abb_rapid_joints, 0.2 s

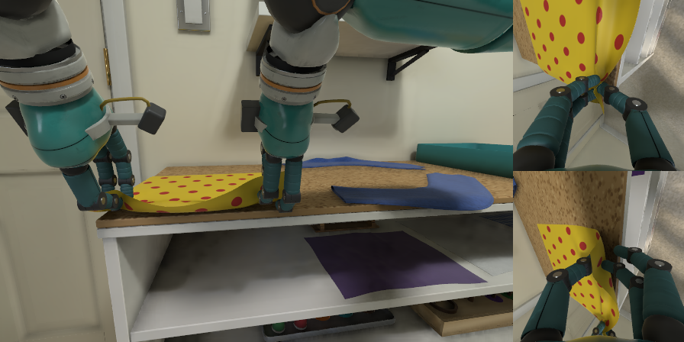R joints 111 56 -75 133 53 -95 -80, 495 -80 812, 58 0 -81, -81 -1 -58, 10, tips 0 -7 146, 12 30 147, -12 11 147. L joints 111 66 -78 138 53 -90 101, 489 127 808, 57 2 -82, -82 -2 -57, 0, tips 0 6 147, 12 -6 149, -12 -6 148. Torso joints 320. Base. Camera 180 -14 896, 97 -14 -19, -15 -99 0
T_ROB_R: MoveAbsJ [110.9,56.2,-74.8,133.0,53.0,-94.6,-79.5], vmax, fine, tool0;
T_ROB_R: g_MoveTo 10.5;
T_ROB_R: Set_thumb [0.0,-7.2,145.8];
T_ROB_R: Set_index [11.5,29.6,146.5];
T_ROB_R: Set_middle [-11.5,11.1,146.6];
T_ROB_L: MoveAbsJ [111.3,65.6,-77.9,137.8,53.4,-89.9,100.9], vmax, fine, tool0;
T_ROB_L: g_MoveTo 0.0;
T_ROB_L: Set_thumb [0.0,6.2,147.4];
T_ROB_L: Set_index [11.5,-5.8,148.6];
T_ROB_L: Set_middle [-11.5,-6.2,148.2];
Set_torso [320.3];
Set_base [0.0,0.0,0.0];

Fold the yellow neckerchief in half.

T_ROB_R: g_MoveTo 3.0;
T_ROB_R: Set_thumb [0.0,-1.2,145.8];
T_ROB_R: Set_index [11.5,30.1,146.5];
T_ROB_R: Set_middle [-11.5,6.1,146.6];
T_ROB_L: Set_thumb [0.0,-6.8,141.4];
T_ROB_L: Set_index [11.5,4.2,143.6];
T_ROB_L: Set_middle [-11.5,3.8,144.2];
Set_base [0.0,0.2,0.0];
